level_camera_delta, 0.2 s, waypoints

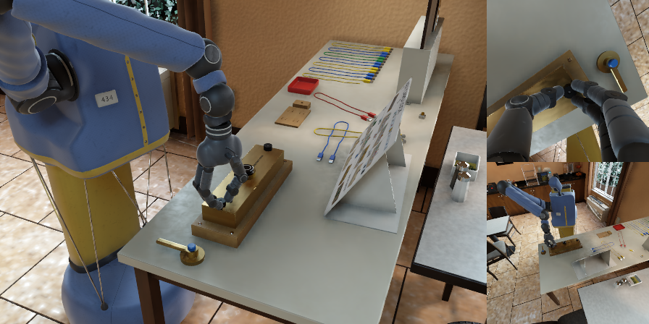R -64 707 988, 0 100 0, -89 0 -46, 12, tips 0 -18 176, 15 15 177, -15 17 177. Base. Camera 816, -1 52 85, 100 1 0

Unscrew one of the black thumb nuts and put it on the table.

R498500501501451500488t500513495i500490496m500491497 B500500500
